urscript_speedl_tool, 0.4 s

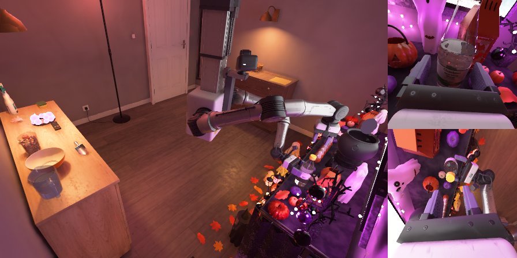R 670 568 807, 0 100 0, -91 0 41, 43. L 675 802 829, 60 -1 -80, -80 0 -60, 84. Base. Camera 896, 3 55 84, 100 -5 0

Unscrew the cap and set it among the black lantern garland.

speedl(in_tool([-0.022, -0.017, 0.042, 0.01, 0.00, 1.97]), a=5) # right
rq_move(137) # right
speedl(in_tool([-0.005, -0.002, 0.057, 0.00, 0.00, -0.01]), a=5) # left
rq_move(38) # left
set_base([0.000, 0.000, 0.000])
